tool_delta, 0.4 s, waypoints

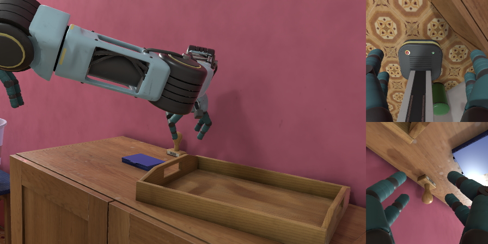R 24 242 1124, -9 91 41, -98 0 -22, 54, tips 19 -35 131, 19 35 131, -19 35 131, -19 -35 131. L -450 161 969, 0 100 0, 100 0 5, 112, tips 19 66 131, 19 -66 131, -19 -66 131, -19 66 131. Camera 346, 1 19 98, 100 -6 0

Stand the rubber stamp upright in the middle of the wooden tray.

R485508500505501512477t500511498i500483497m500483497r500517497 L500500500500500500500
